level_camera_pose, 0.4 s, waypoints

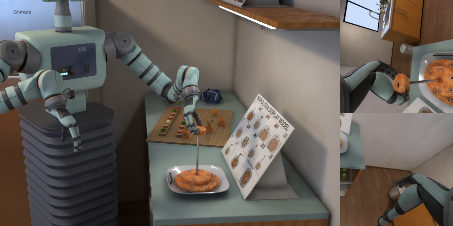R -304 502 1199, 0 100 0, 64 0 -77, 81, tips 13 -10 103, 18 89 104, 3 90 105. L 101 527 1400, 44 88 -16, 35 0 94, 47, tips 13 -9 104, 17 -69 105, 3 -69 105. Base. Camera 752, 0 32 95, 100 0 0
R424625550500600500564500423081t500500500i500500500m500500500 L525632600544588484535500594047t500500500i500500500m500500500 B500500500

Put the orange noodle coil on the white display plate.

L525635599544588484535500594032t500486498i499510499m500505499
